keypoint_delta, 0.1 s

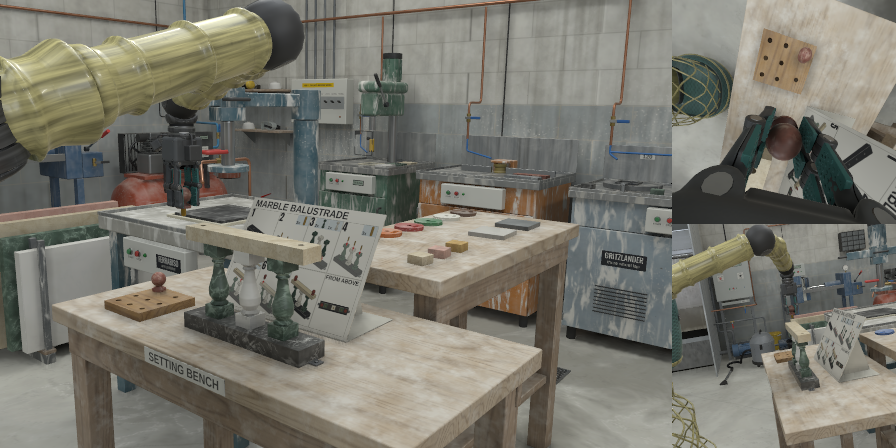R -364 225 1488, -1 100 0, 63 1 78, 34. Base. Camera 1271, 0 19 98, 100 -1 0

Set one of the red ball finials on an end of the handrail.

R524470468521501525478500473 B500500500
